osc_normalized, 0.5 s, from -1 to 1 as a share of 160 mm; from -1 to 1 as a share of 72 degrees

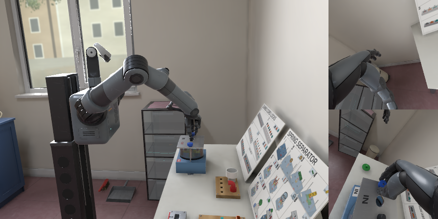R 526 35 149, -1 1 -100, 44 90 1, 19, tips 16 28 123, 25 63 125, 6 64 124, -14 43 56. L 462 386 213, 0 0 -100, -91 -40 0, 96, tips 17 32 109, 31 -126 110, 6 -127 111, -20 -126 107. Base. Camera 479 -1294 573, -7 97 -22, 100 6 -5

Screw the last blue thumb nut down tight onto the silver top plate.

[0.001, -0.001, 0.002, 0.003, 0.002, 0.029, 0.55, -0.012, -0.108, 0.030, 0.006, 0.072, 0.024, 0.000, 0.052, 0.019, 0.000, 0.000, 0.000, 0.000, 0.000, 0.000, 0.000, 0.000, 0.000, -1.00, 0.000, 0.000, 0.000, 0.000, 0.000, 0.000, 0.000, 0.000, 0.000, 0.000, 0.000, 0.000, 0.000, 0.000, 0.000]
